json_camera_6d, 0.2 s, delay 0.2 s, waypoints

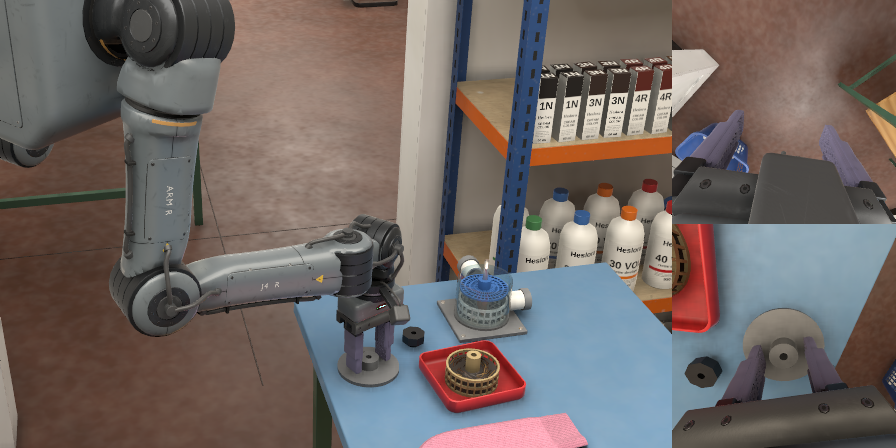R 51 208 1590, -2 88 48, -80 28 -53, 47. L -343 -138 2019, -2 87 49, 79 31 -52, 94. Base. Camera 975, 2 -87 -49
{"right": {"position": [0.051, 0.208, 1.590], "rotation": [0.600, 0.396, -0.695, -0.800, 0.278, -0.532], "gripper": 0.047}, "left": {"position": [-0.343, -0.138, 2.019], "rotation": [0.608, -0.376, 0.699, 0.794, 0.308, -0.525], "gripper": 0.094}, "base": [0.000, 0.000, 0.000]}

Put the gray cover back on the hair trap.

{"right": {"position": [0.051, 0.210, 1.591], "rotation": [0.603, 0.395, -0.693, -0.798, 0.281, -0.533], "gripper": 0.007}, "left": {"position": [-0.343, -0.138, 2.019], "rotation": [0.608, -0.376, 0.699, 0.794, 0.308, -0.525], "gripper": 0.094}, "base": [0.000, 0.000, 0.000]}
